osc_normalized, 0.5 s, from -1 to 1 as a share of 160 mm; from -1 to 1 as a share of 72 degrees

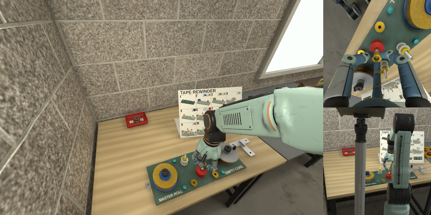R 364 -1 89, -1 0 -100, 93 38 -1, 18, tips 0 -18 146, 14 7 146, -15 9 146. Base. Camera 65 205 619, 81 -5 -58, -6 -100 0

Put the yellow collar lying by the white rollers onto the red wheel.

[-0.003, 0.001, -0.227, 0.000, 0.000, 0.000, 0.96, 0.000, 0.000, 0.000, 0.000, 0.000, 0.000, 0.000, 0.000, 0.000, 0.000, 0.000, 0.000]
